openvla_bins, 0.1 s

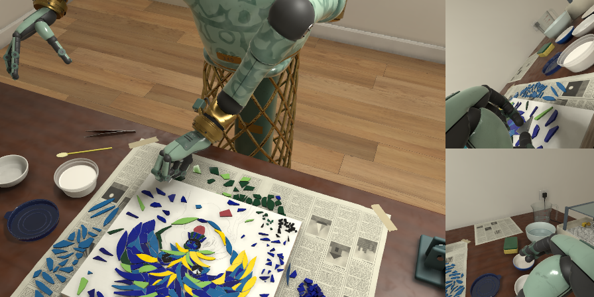R -349 -159 878, 33 94 -2, -91 31 -28, 81, tips 13 -10 103, 18 89 104, 3 90 105. L -108 64 900, -29 84 47, 69 -16 71, 4, tips 15 -26 91, 16 -49 92, 6 -37 55. Camera 725, 0 -72 -69

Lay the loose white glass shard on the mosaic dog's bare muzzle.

128 128 128 128 128 128 255 128 128 128 128 128 128 128 128 128 132 132 124 132 117 120 0 128 128 128 128 128 128 128 128 128
